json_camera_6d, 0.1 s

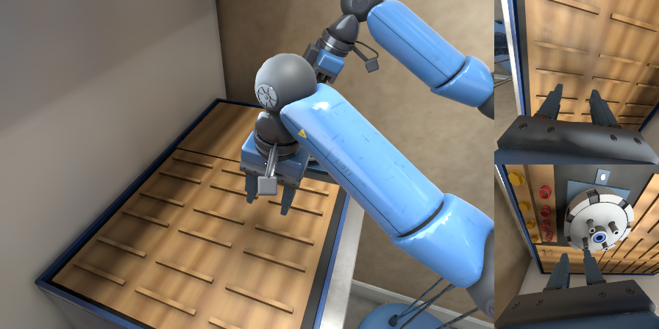R 131 -154 723, -36 68 64, -9 66 -75, 28. L 38 60 543, -4 71 71, -92 -30 24, 52. Base. Camera 476, -6 -77 -64
{"right": {"position": [0.131, -0.154, 0.723], "rotation": [0.928, 0.326, 0.179, -0.089, 0.661, -0.745], "gripper": 0.028}, "left": {"position": [0.038, 0.060, 0.543], "rotation": [-0.383, 0.642, -0.664, -0.923, -0.299, 0.244], "gripper": 0.052}, "base": [0.000, 0.000, 0.000]}

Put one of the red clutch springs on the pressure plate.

{"right": {"position": [0.123, -0.180, 0.758], "rotation": [0.933, 0.129, 0.336, 0.183, 0.634, -0.751], "gripper": 0.023}, "left": {"position": [0.038, 0.060, 0.544], "rotation": [-0.383, 0.641, -0.665, -0.923, -0.298, 0.244], "gripper": 0.052}, "base": [0.000, 0.000, 0.000]}
